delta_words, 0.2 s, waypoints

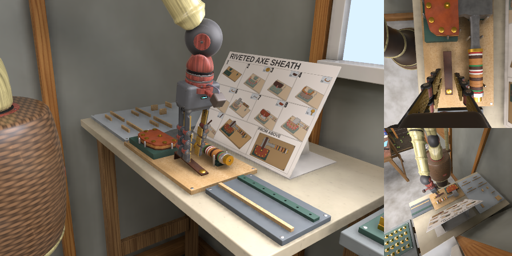R 1 322 797, -9 99 14, 82 0 57, 31. Base. Camera 371, 0 32 95, 100 0 0

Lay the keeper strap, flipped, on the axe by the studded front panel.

R left 1 down 15 away 4 tipnear 2 tipleft 1 B501499500
